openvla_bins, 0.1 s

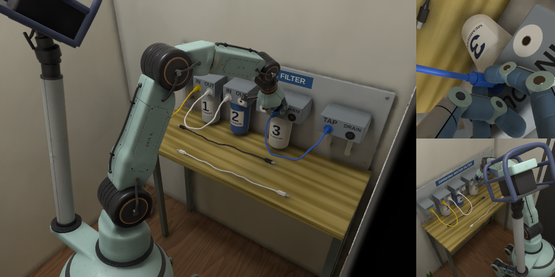R 247 -94 1198, 29 51 81, 51 -80 32, 19, tips 0 28 100, 11 1 142, -12 0 142. Base. Camera 821, -1 -81 -58

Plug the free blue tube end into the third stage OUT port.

128 128 128 128 128 128 50 128 128 128 128 128 128 128 128 128 128 128 128
